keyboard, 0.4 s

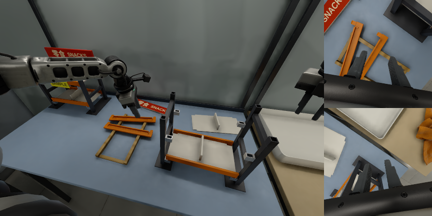R 443 262 297, 11 99 -3, 58 -9 -81, 28. L -106 368 431, 22 97 10, 9 8 -99, 46. Base. Head 24 39. Camera 546, 0 63 77, 100 0 0

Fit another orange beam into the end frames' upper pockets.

L> a30 f82 w12 k3 e14 j2
